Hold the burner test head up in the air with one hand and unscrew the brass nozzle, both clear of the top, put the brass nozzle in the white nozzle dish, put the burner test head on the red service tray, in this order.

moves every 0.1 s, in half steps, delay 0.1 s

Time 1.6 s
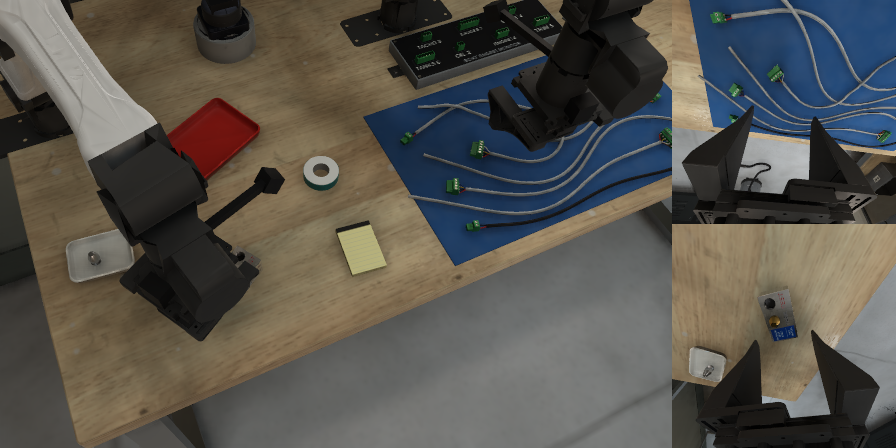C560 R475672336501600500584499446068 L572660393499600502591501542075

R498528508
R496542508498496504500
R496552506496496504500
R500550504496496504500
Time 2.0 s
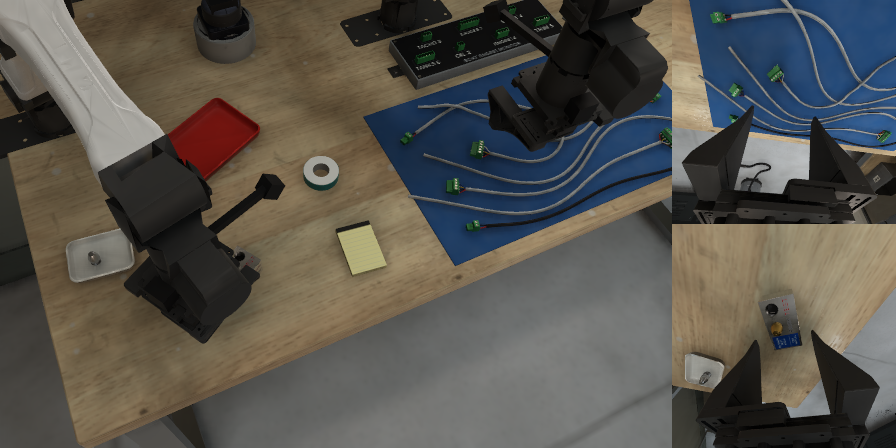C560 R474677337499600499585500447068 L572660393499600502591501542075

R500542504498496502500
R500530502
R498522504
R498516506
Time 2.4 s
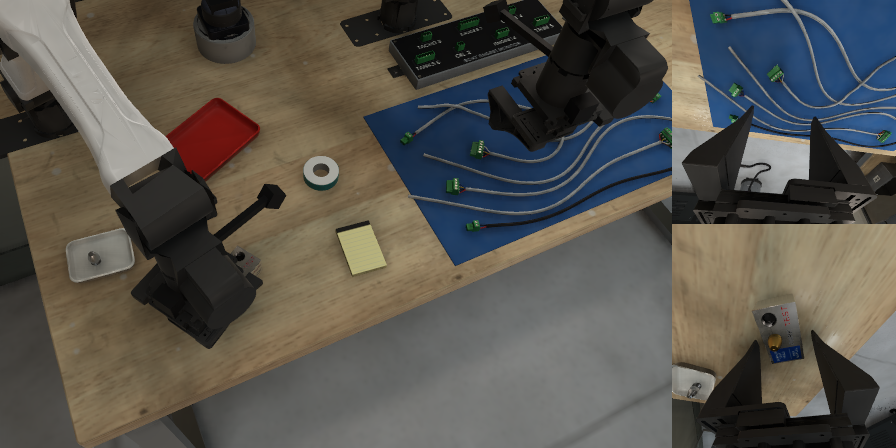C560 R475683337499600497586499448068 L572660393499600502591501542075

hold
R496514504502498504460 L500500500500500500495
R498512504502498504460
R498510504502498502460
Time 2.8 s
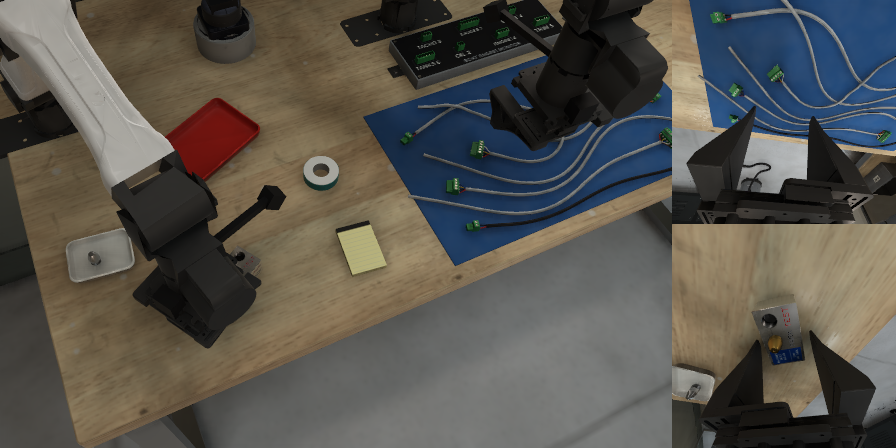C560 R475683337499600497586500448053 L572660393499600502591501542070

R498508504500498502460
R498508506500498502490
R498494504502498502490 L486492499492506508500
R500472506502498502490 L462478498479518521500
R508438510506504490500 L438464495459534532500
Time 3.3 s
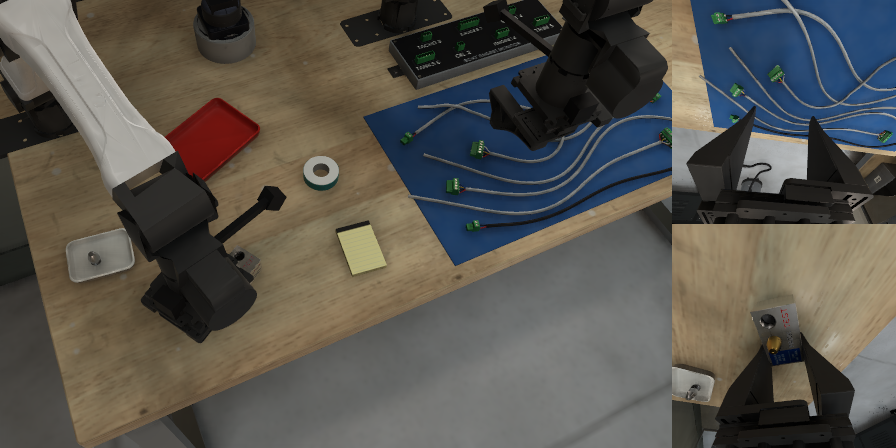C560 R474683337499600498586500448040 L571660393497600500591503541070

R518408509511512470500 L422452493438546539500
R531388517518518443500 L420448491421554533500
R537376520521524425500 L422450491411558522500
R537382528520520415500 L430454491408560508500
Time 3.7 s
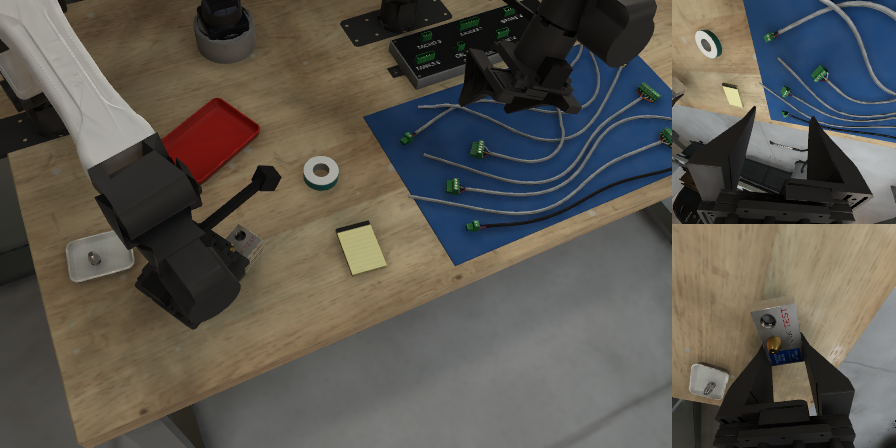C560 R476672340514599507582493443040 L557652391469590469594534506070

R542390538518510409500 L434458491406560496500
R544400546510498407500 L438462491403558486500
R546402550498486408500 L440464493403556476500
R544406554486476413500 L439468489405554470500
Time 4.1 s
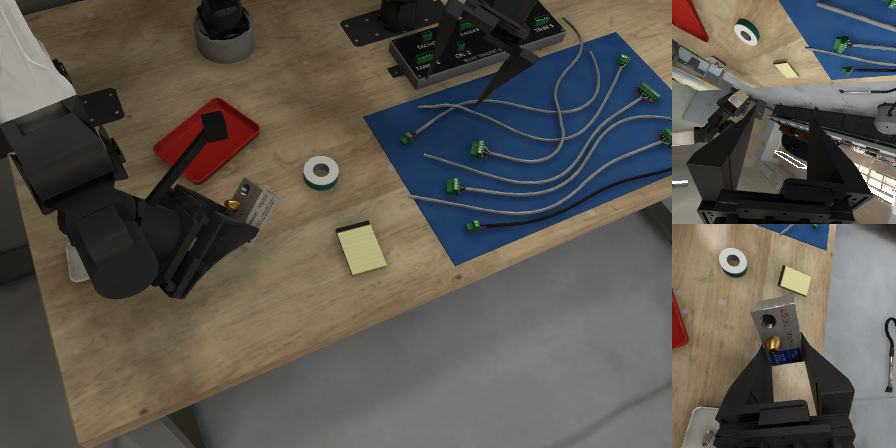C560 R484655346564575515563459434040 L544643389449558437584518449070

R542408556474468417500 L441470481404554466500
R541414564463460422500 L443472476406552462500
R539420572455456426500 L443474478408550460500
R537428576451456432500 L435474487408548458500
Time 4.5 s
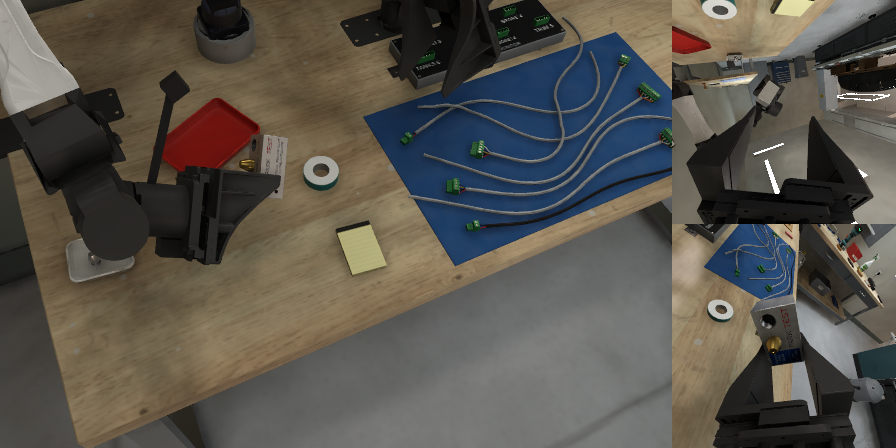C560 R492643355591537520542422453040 L533637385434527430558459430070

R535434581449458436500 L430476495406544458500
R531446573456464446500 L422478505406542460500
R523464561466472461500 L417484516410538464500
R512480542481482477500 L424494511425532471500
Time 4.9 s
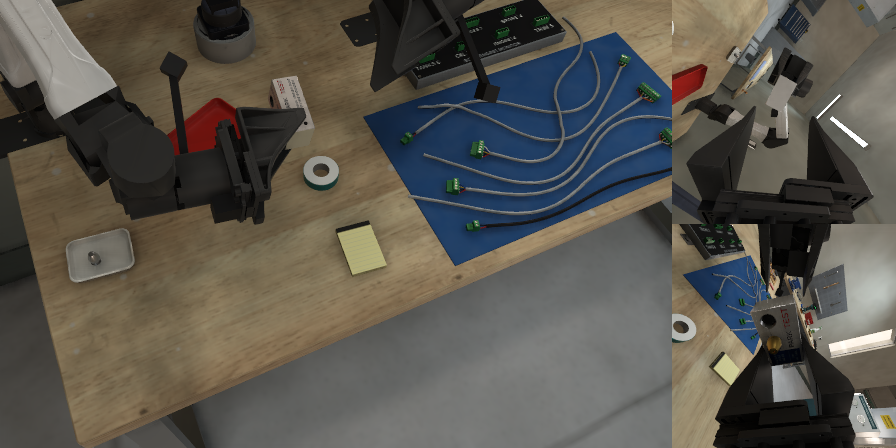C560 R501632368593508535512401492040 L520632382418506442521410461070

R505490524 L438502503443526480500
L462506498467516487500
L480508501
L490506504496504498500
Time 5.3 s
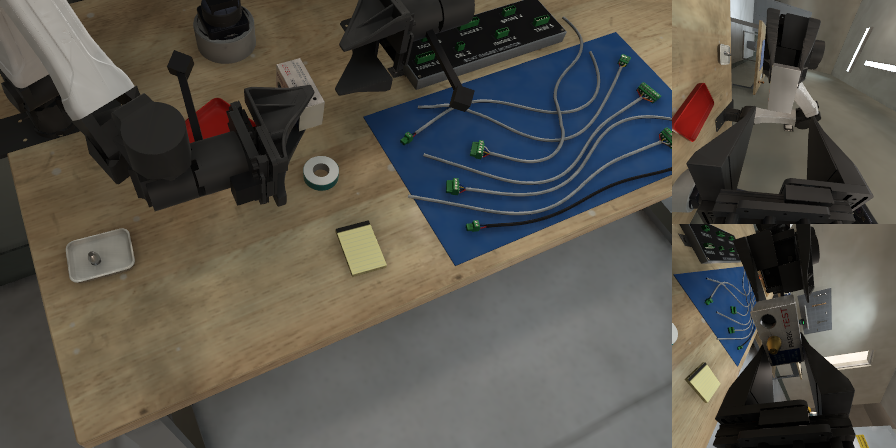C560 R503631372591503540503400500040 L509630383410498456503400499070

hold
hold
L496506500
L488506495502504500500
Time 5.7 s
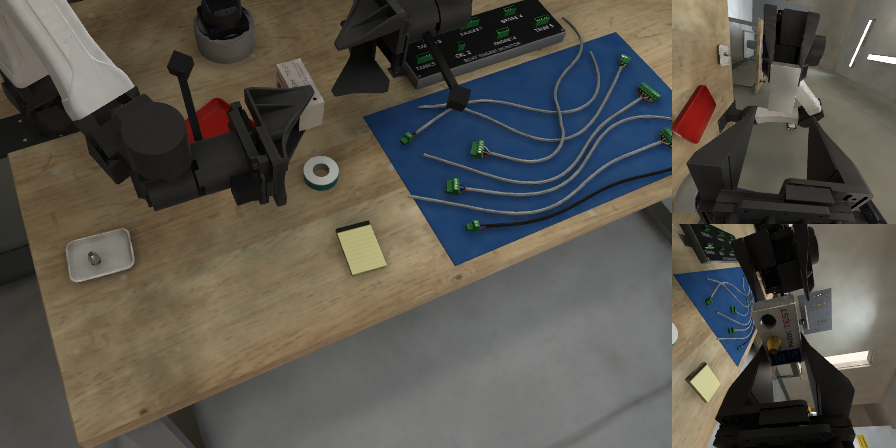C560 R502631372591503540503400500040 L508630383410498457502400501070

L479504485504504502500
L469498473504504502500
L462492466504502502500
L457490468504502502500
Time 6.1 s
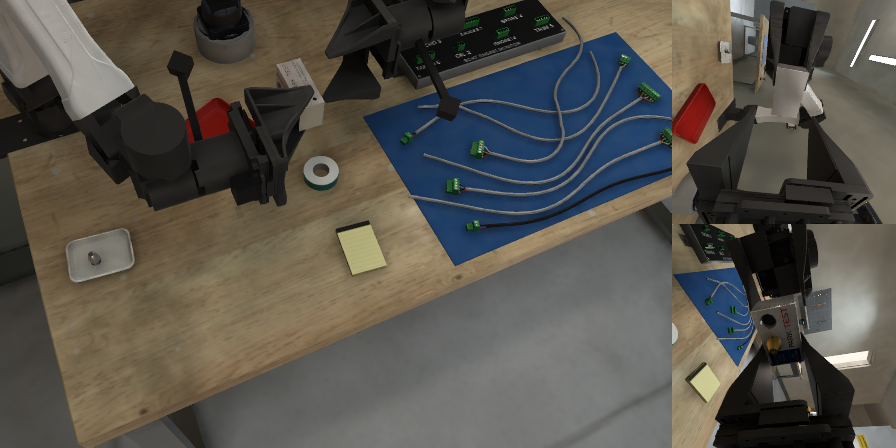C560 R502631372591503540503400500040 L504632380409498459503400498070

L457494474504502504500
L465498479506502502500
L475498485
L485494489502500502500
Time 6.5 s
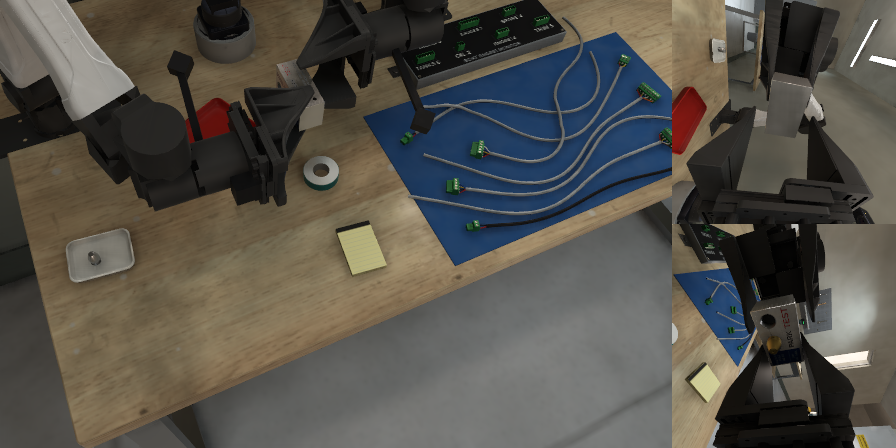C560 R502631372591503540503400500040 L497631376408498460504400495070

L494498492
hold
L498496496498500500500
hold
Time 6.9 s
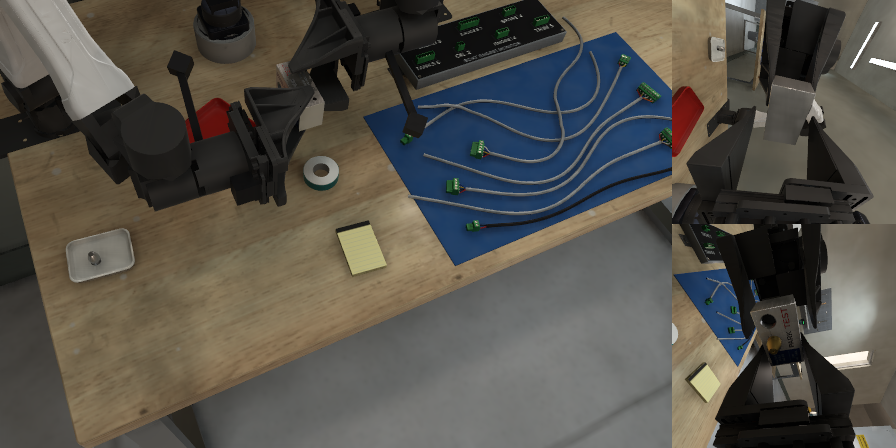C560 R502631372591503540503400500040 L495631375408498460505400494070

L498496496498500500460
L498496496498500500460
L498496496498500500460
L498496496498500500460
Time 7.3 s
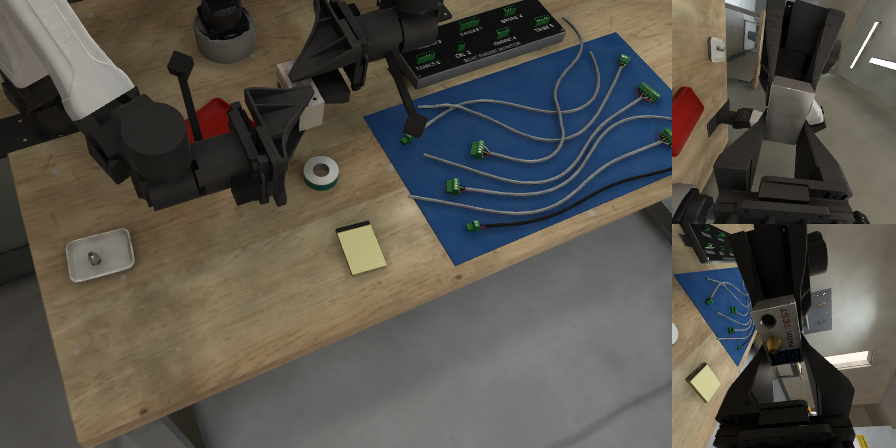C560 R502631372591503540503400500040 L495631375408498460504400494040

L498492496
R496502508500496500500 L500476494488500501500
R496512508502496502500 L500460494480498499500
R496514508 L498456494478498499500
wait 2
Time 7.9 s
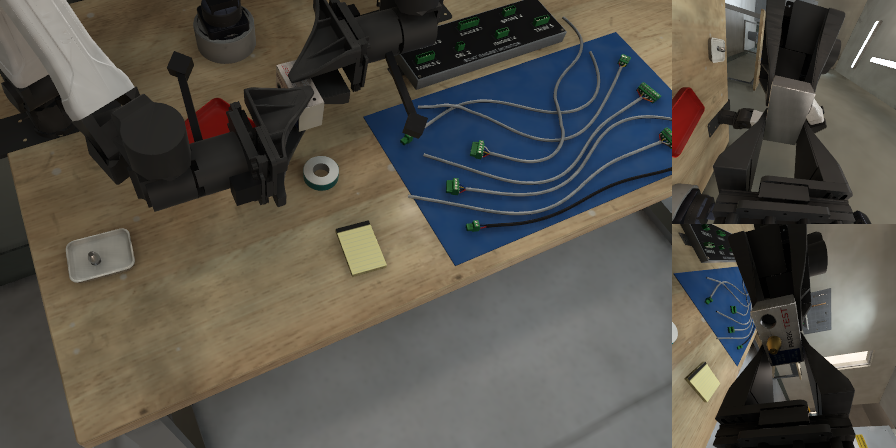C560 R502631372592503540503400501040 L495631375408498460504400495040

R498514508504496504528
hold
R496512508
hold
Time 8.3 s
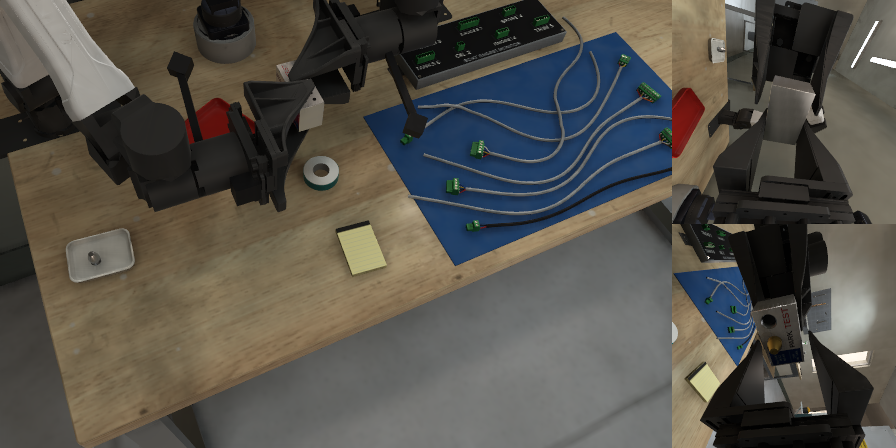C560 R502631372591503540503400501068 L495631375408498460504400495040

R496512506
R482510501
R466508495
R452506492
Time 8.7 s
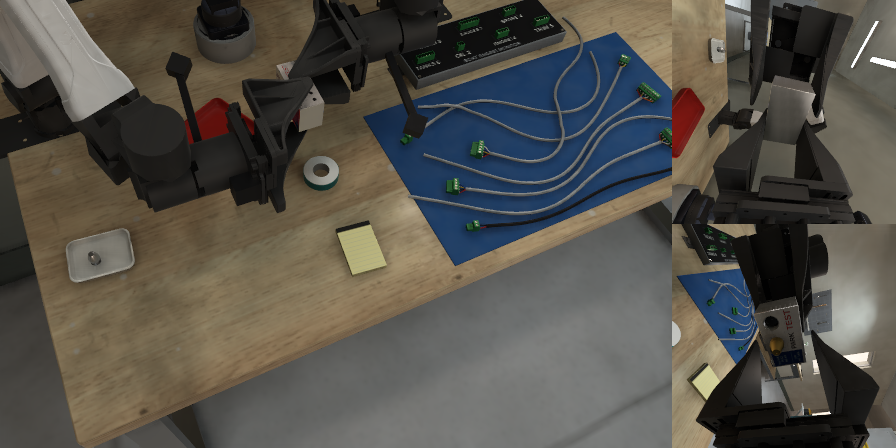C560 R501632372591503541503400500068 L495631375408498460504400495040

R446498492504500502500 L498458496476500499500
R456496500529500513500 L498460498453498488500
R472496505557498528500 L498466500427498477500
R486500509574498535500 L498472502413496470500
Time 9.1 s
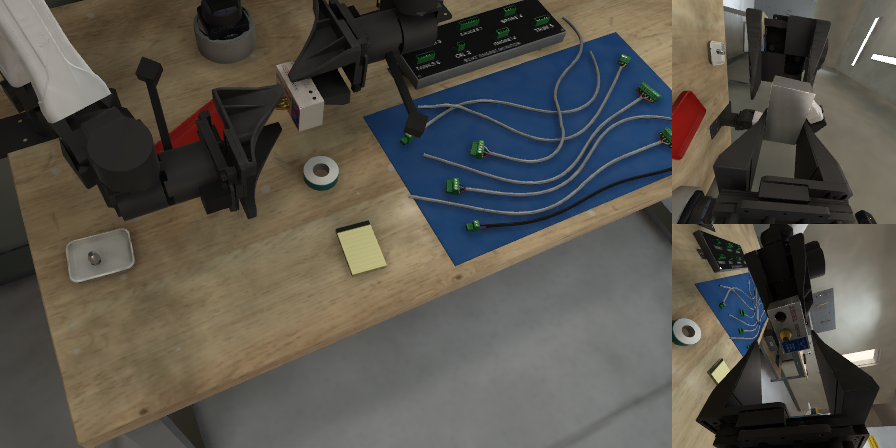C560 R493633371591504542508401492068 L495630374408498460501400502040

R494500506572498535500 L498482506417496470500
R496504502549500524500 L500480506439498481500
R498508500 L498476506466500491500
hold
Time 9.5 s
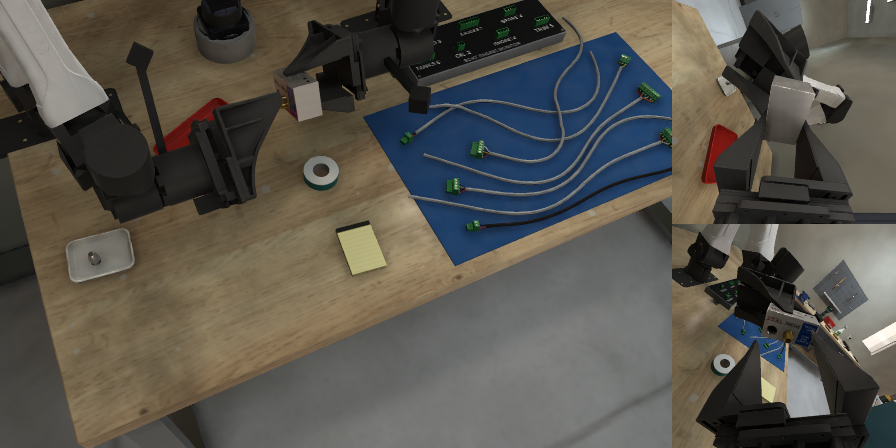C560 R491632372590504544527417452068 L495631374409498460483411542040

hold
R506502496500500500466
R514498493496502496500
R520496491494504494500
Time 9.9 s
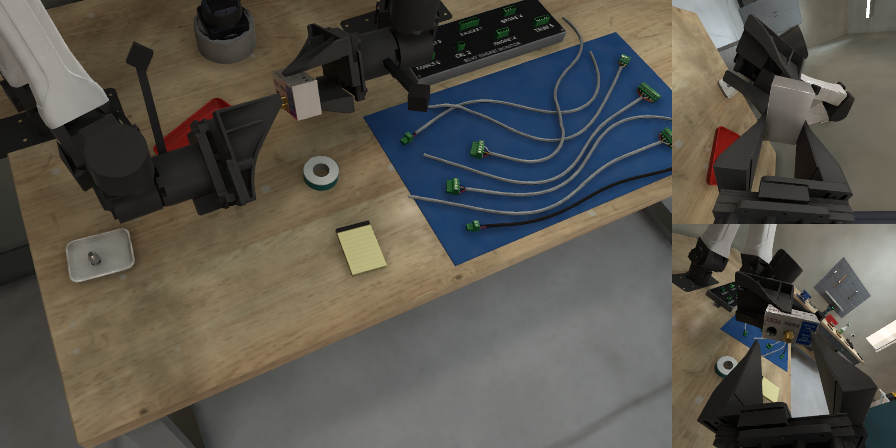C560 R492632372590504544528418450055 L495631374408498460483412544040

R522492497492504494500
R516492499
hold
hold
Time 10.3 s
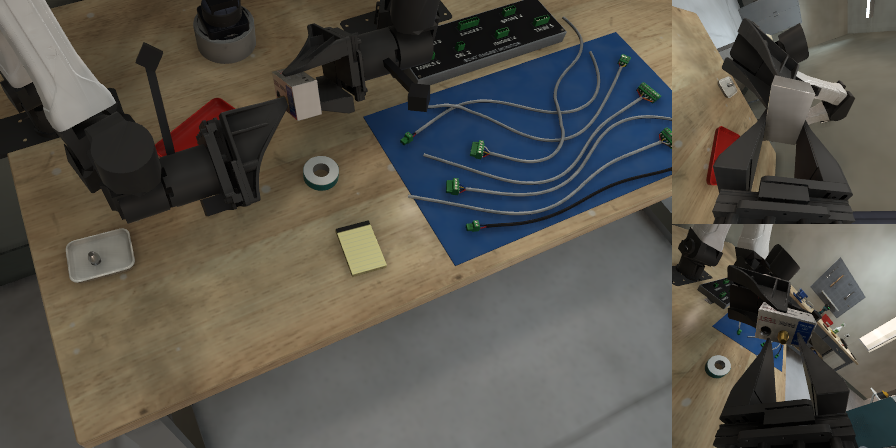C560 R494631371591503542525415453034 L495631374408498460483412544040

hold
R506498500498500498466
hold
R504498498
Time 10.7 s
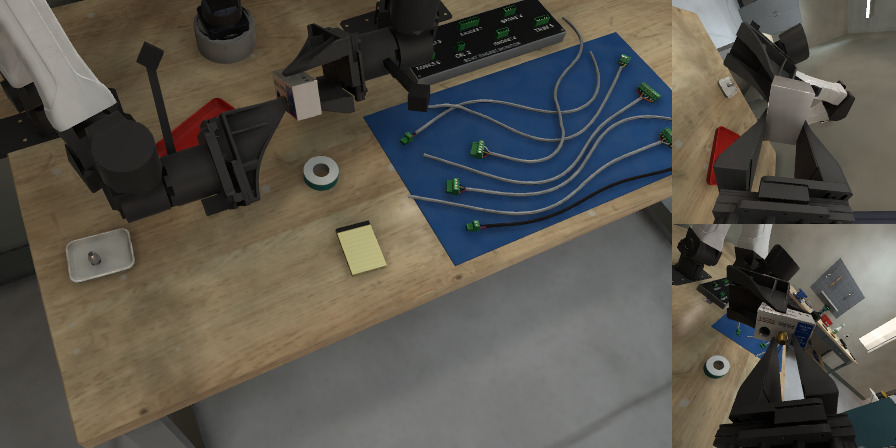C560 R495631371591503542524415453014 L495631374409498460483412545040

R504498498
R504498498482500491500 L500470504502502508500
R504498498449498476500 L500466502533502523500
R504498500416498462500 L502460500566504535500
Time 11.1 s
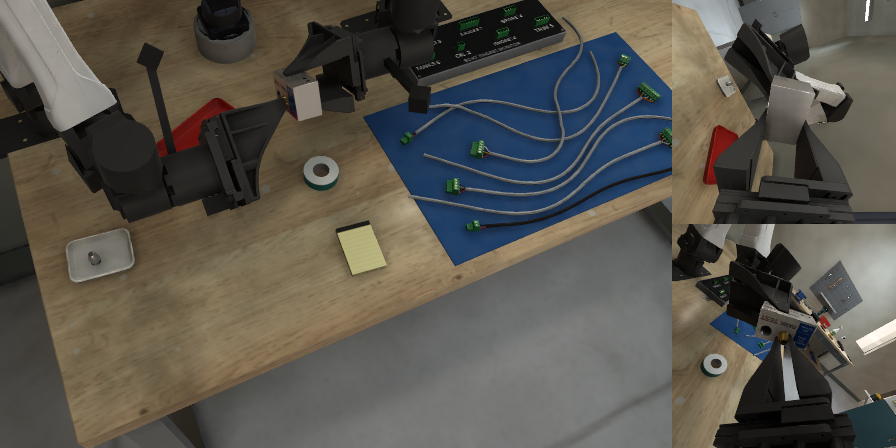C560 R494631371591503542523413456013 L495631374408498460484411542040

R504494500398498452500 L504454494582504543500
R504490500388496447500 L502448490590504548500
R504488498384498445500 L501446486594502550500
R504488498384498445500 L503450484594502550500
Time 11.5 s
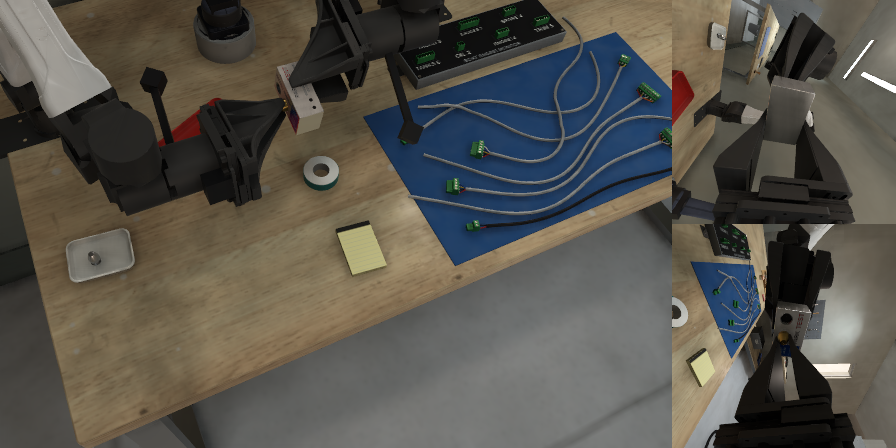C560 R495633371590503543491404526013 L495631374408498460515406469040

R506486498386498445500 L505452482592502550500
R508488498386500445500 L507458482594502550500
R506492496386500445500 L507464480594504550500
R504496498386500447500 L505472482596504550500
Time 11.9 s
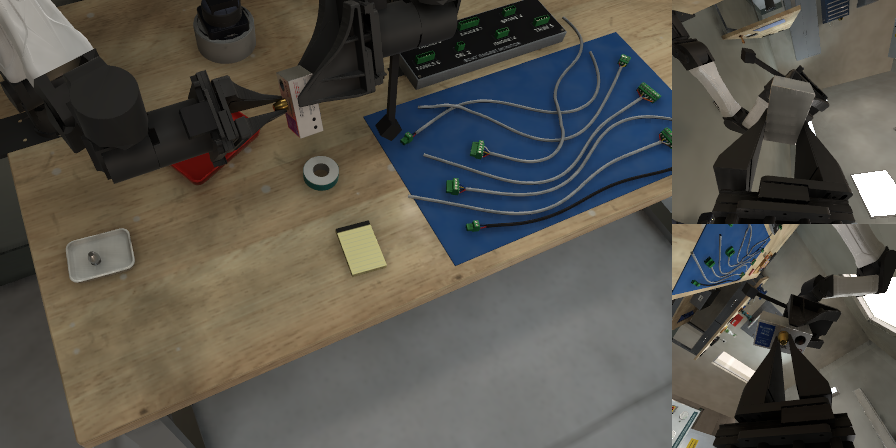C560 R495631371590502543461459583013 L496629372409497459539464415040

R504498498388500449500 L503478484596504550500
R502500502388500447500 L501482488598504550500
R502502502390500449500 L500488492600506550500
R502502502390500449500 L498490496600506550500
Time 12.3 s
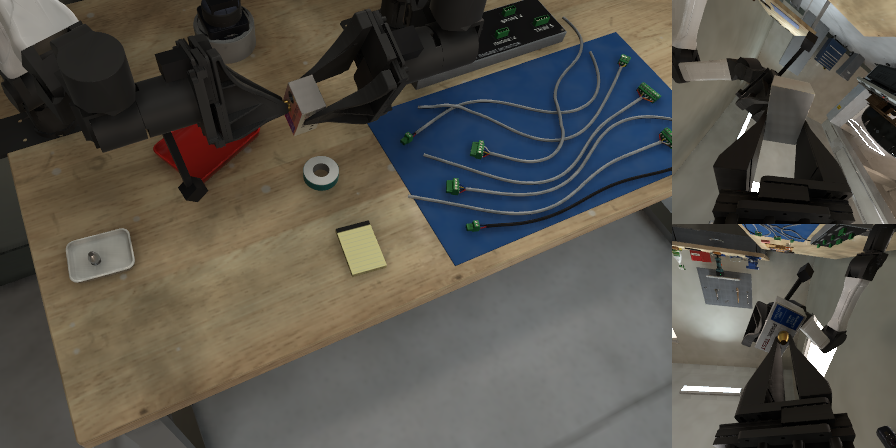C560 R495631371590502543461544581013 L498630369410497457537547419039

R502502502390498449500 L496492498600508550500
R502502504388498449500 L492494502602508552500
R502504504388498449500 L490496504604508552500
R502504506392498451500 L490496510600510550500
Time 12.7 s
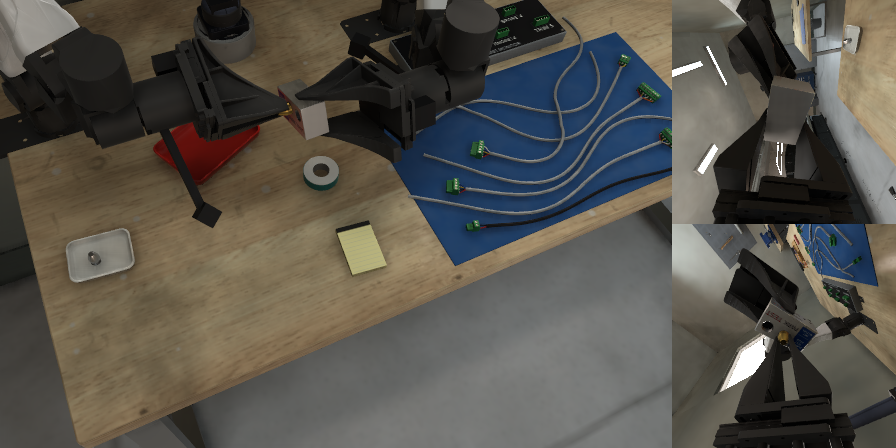C560 R495630370591502542487596523013 L498632368410497456509597475039

R502508508402496456500 L491500514594510546500
R502512510431496471500 L491504514569508533500
R500512508465498487500 L491502512535508517500
R500510506490498496500 L490498510510506506500
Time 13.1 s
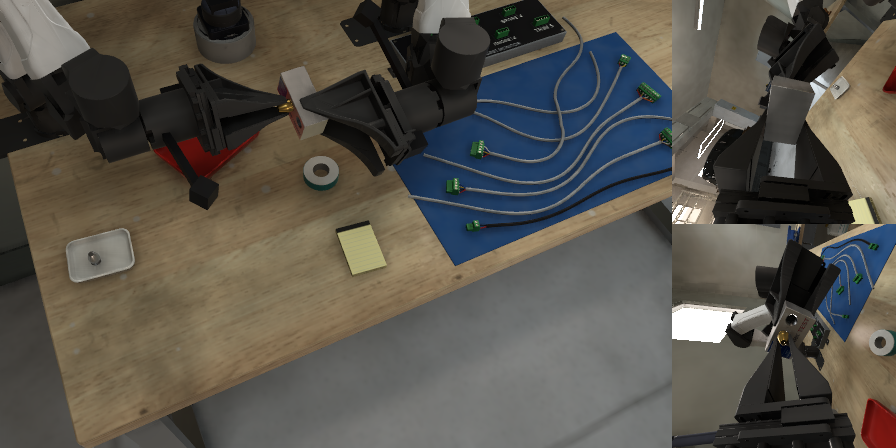C560 R495630370591502541514593465013 L498633369410497456482594530039

hold
hold
hold
R502508504502498502529
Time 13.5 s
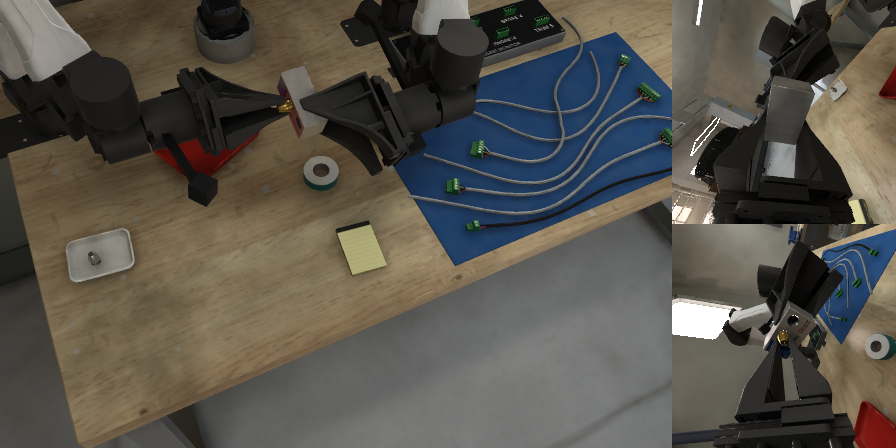C560 R495630370591502541515591462013 L498633369410497457481593532039

hold
hold
hold
R498506504518498509500 L496494502484502493500
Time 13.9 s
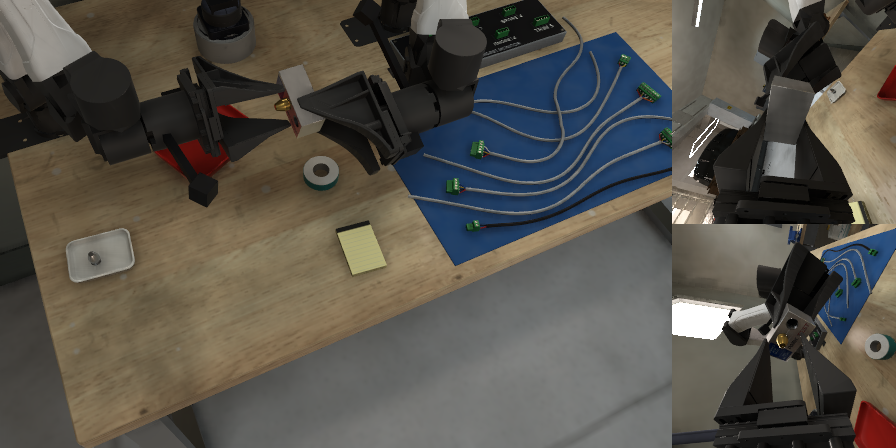C560 R495630370591502541515592463042 L497633370410497457482593532039

R492508502551500524500 L498492498451500480500
R484504501582500539500 L498482496418500465500
R480500501600500546500 L498470492394498457500
R482496497608502547500 L500460494384498453500
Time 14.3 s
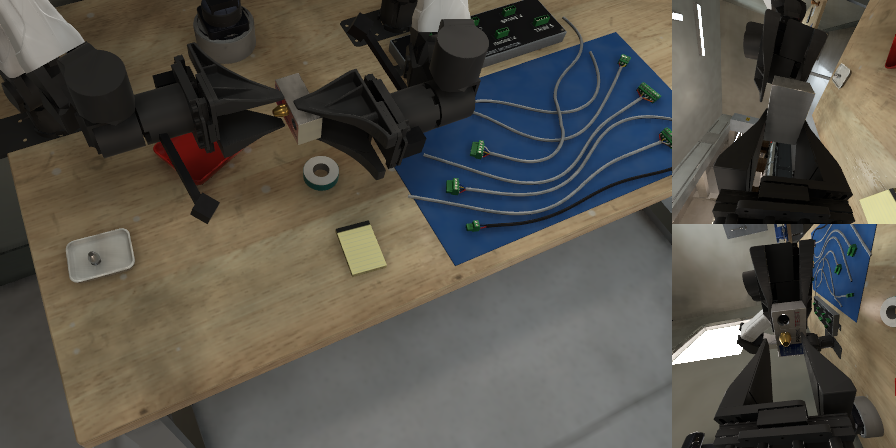C560 R493632371591503542496600502042 L497635369409498458498600499039

R488494497610504549500 L502454498378496449500
R492492500610504551500 L502452500376496449500
R494490502610502549500 L498452500376496449500
R496490500610502549500 L496456504378496451500
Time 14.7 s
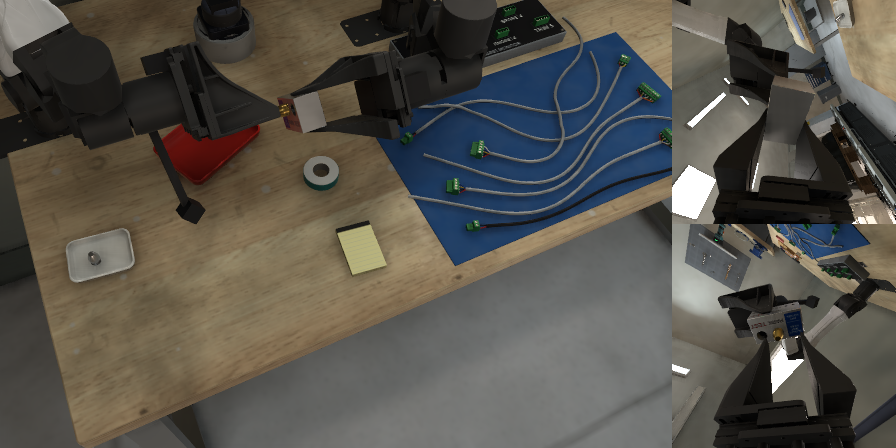C560 R491633370591503542466563570042 L497632369409497459530565430039

R500496498610502551500 L494460508378496451500
R500498498612504551500 L494466510378496449500
R500500496612504551500 L494468510380494451500
R500500496612502551500 L495468512378494451500
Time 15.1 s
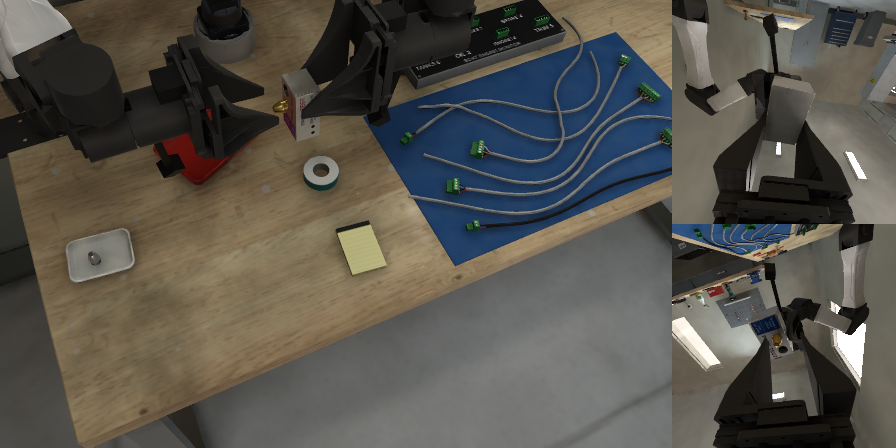C560 R490632371591502542459484590042 L497629370408496460540485410039

R502496494612502551500 L495466514376494451500
R504494498610502551500 L495466514374494451500
R510496498610504549500 L495466514372494451500
R514498499610504549500 L495468514370494450500
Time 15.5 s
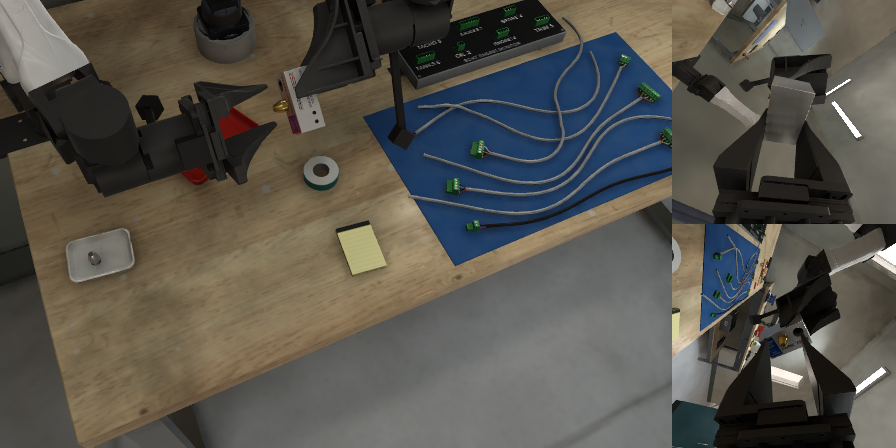C560 R491632371591503542481414547042 L496629372408497460524417450039

R514498501610504549500 L495470514372494451500
R512502505608502549500 L495470512374496453500
R512508509600502548500 L496476508384496457500
R510510508574502535500 L498480506413496468500
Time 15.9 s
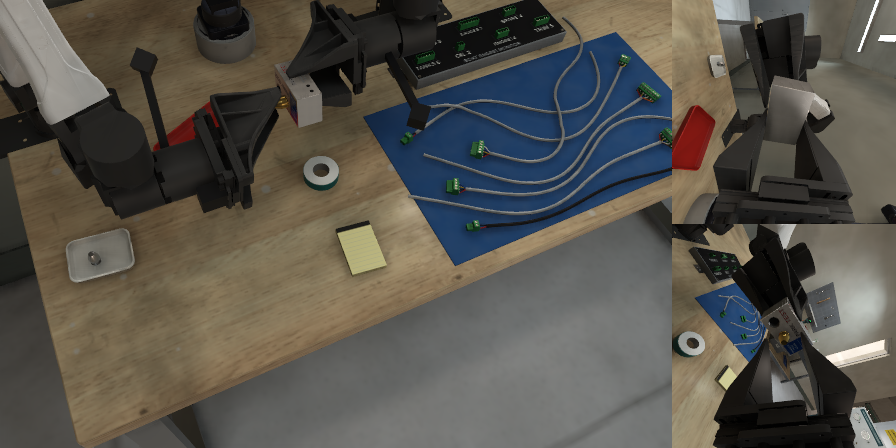C560 R493631372591502542513404476042 L495630374408498460493403522039

R506508504539500518500 L498480508447498484500
R504508502 L498474506
hold
hold
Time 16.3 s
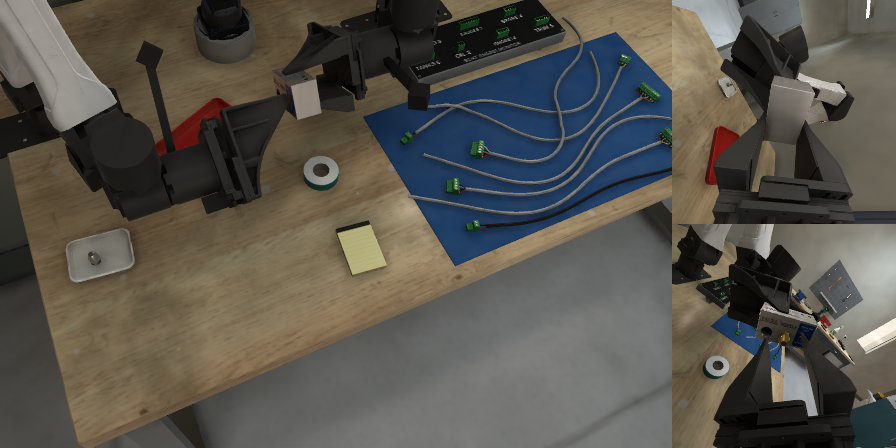C560 R494631372591502542523414454042 L494631375408498460483412544039

R502506502502500502460
R502506502502500502460
R502506502502500502467
hold
hold
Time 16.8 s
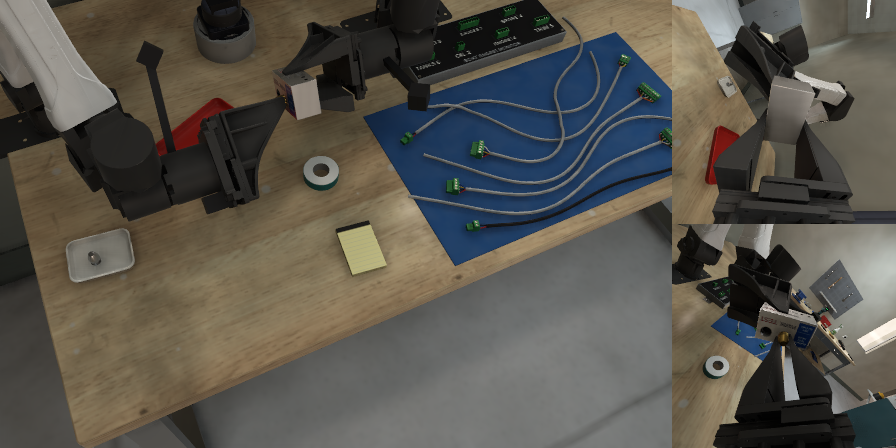C560 R494631372591502542523414454013 L494631375408498460483412544039

hold
R502506504484500493500 L500468502498500508500
R502506504451498478500 L502464500531502521500
R502502504418496463500 L504458498562502535500
R502496502398496454500 L504448494580502545500
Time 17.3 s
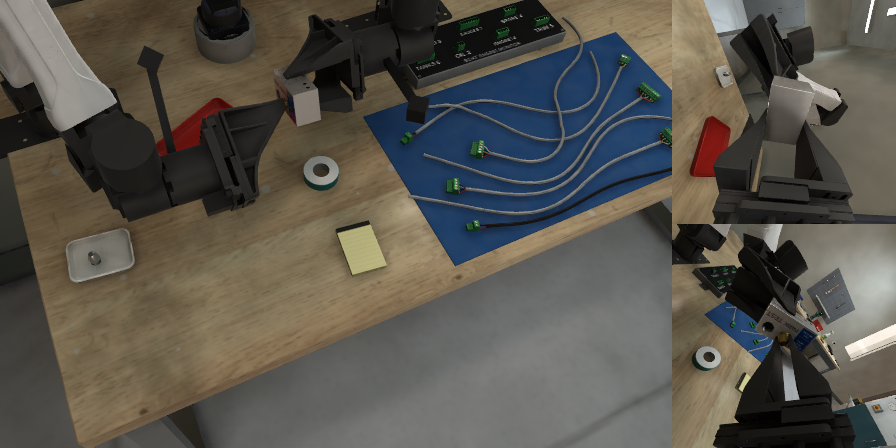C560 R494633372591503541515405473013 L495632375408499461492403523039

R500492502390496449500 L506444490586502548500
R500488502386496447500 L503442486590502548500
R502488502386496445500 L505444484590502548500
R504486504384496445500 L507444482588502548500
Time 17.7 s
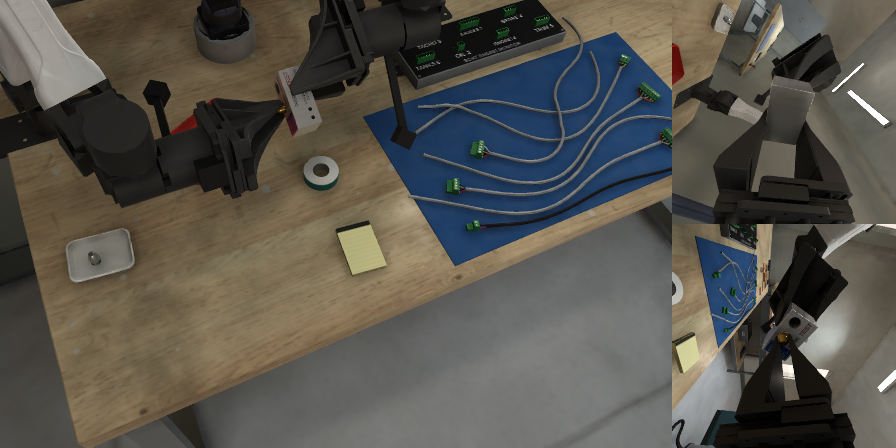C560 R494634372591503541483412544013 L495631373408499460523416450039

R504488504384496445500 L507452482590502550500
R502494504386496447500 L503458480590504550500
R500500504386496449500 L503468480594504550500
R500500506388496449500 L501472482594504550500
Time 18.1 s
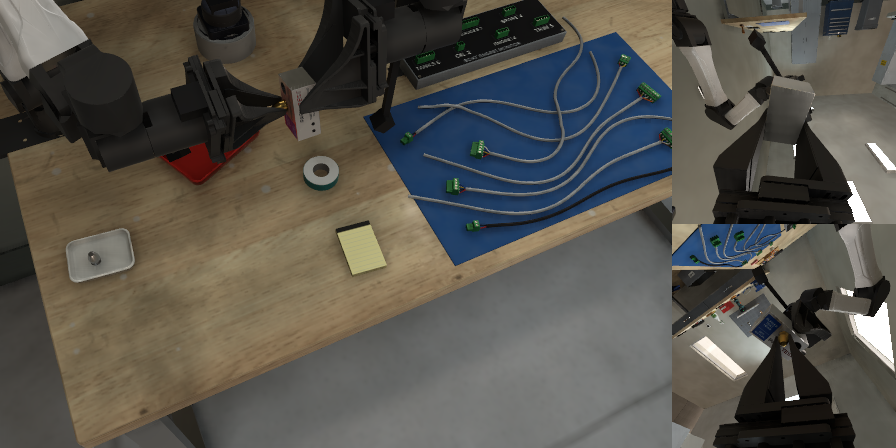C560 R494632371591502542459481589013 L496630371409498459541486410039

R500502508390496451500 L501476486594504550500
R500506508392496451500 L501482488596504550500
R500506508392496451500 L502486492598506550500
R500508510390496451500 L500490494602506552500
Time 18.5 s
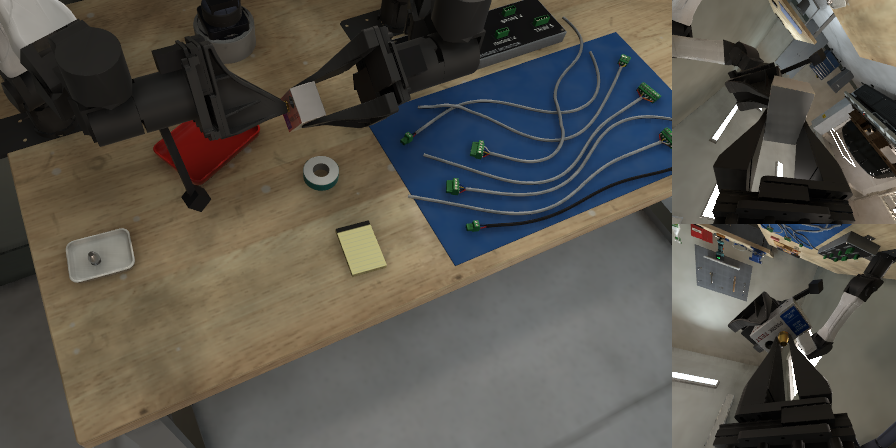C560 R495631371591502541467562571013 L497631369410498457531564430039

R500510510390496453500 L496492500602506550500
R500510510390494453500 L494494502602506550500
R501510512396494454500 L492494506598506548500
R501516512406494460500 L492500510592506544500
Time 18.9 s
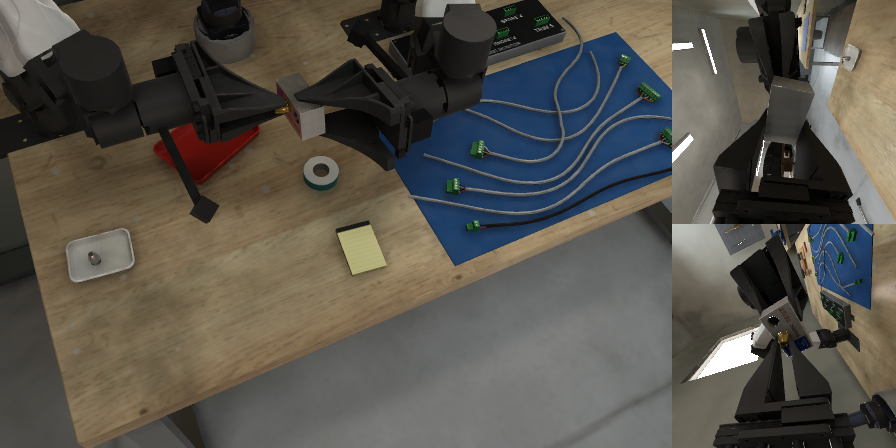C560 R494630371592502540498600502013 L497632369410497457500600493039

R501518514433494473500 L492502510569506533500
R501518512470494489500 L494500508537504518500
hold
R500518510502496504500
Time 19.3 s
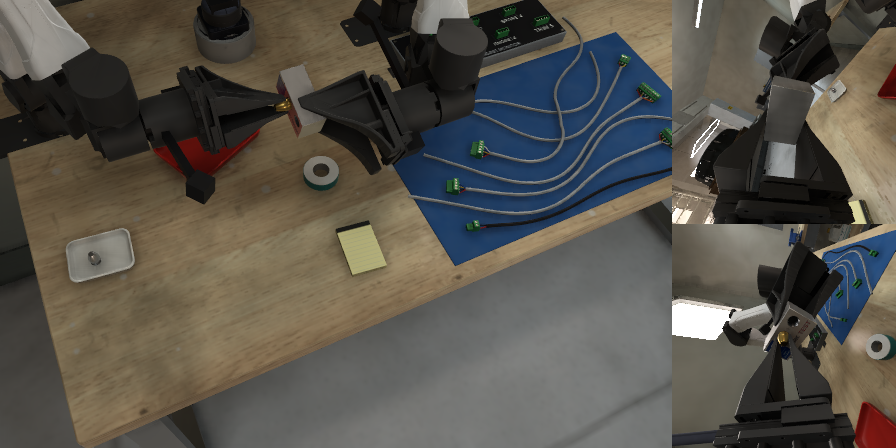C560 R495630371592501540515591462013 L497633370410497457482593532039

hold
hold
R500518510504496504529
hold
hold
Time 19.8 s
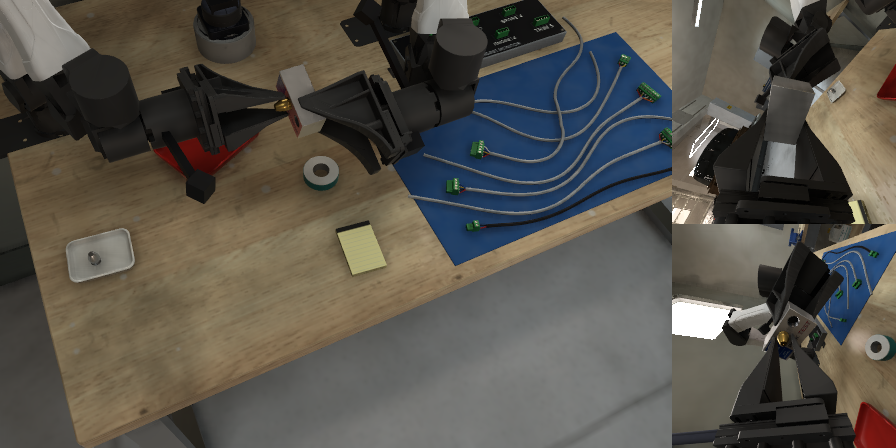C560 R495630371592501540515591462030 L497633370410497457482593532039

hold
R496510506520496511500 L496496500482502493500
R490510502553498526500 L498492498451500480500
R484506501582500539500 L498484494420500465500
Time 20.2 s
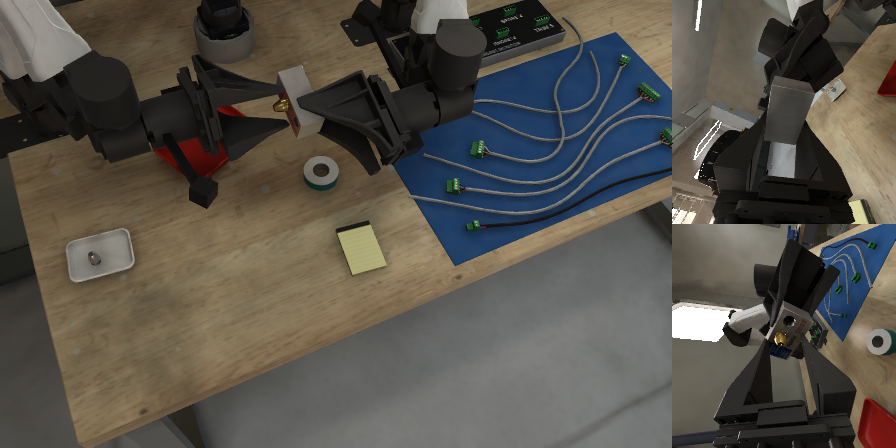C560 R494632371591502541511595471042 L497634370409498458485596526039

R480496497600502546500 L500472494396498456500
R482490493608502547500 L500460496384498453500
R488488493610502549500 L500452498378498451500
R492490496610502551500 L502448498376496449500
